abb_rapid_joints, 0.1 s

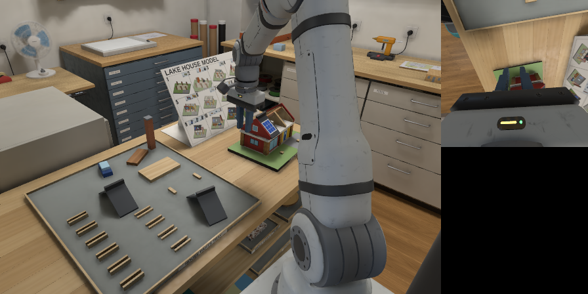R joints 30 24 103 0 53 -122, 505 -262 159, 0 -1 -100, 100 3 0, 23. Torso joints 552. Base. Camera -56 345 585, 63 -57 -52, -67 -74 1
MoveAbsJ [30.3,23.6,102.9,-0.4,53.1,-121.9], vmax, fine, tool0;
g_MoveTo 22.9;
Set_torso [551.5];
Set_base [0.0,0.0,0.0];

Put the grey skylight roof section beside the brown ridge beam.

MoveAbsJ [25.7,19.4,111.5,-0.5,48.8,-114.7], vmax, fine, tool0;
g_MoveTo 25.9;
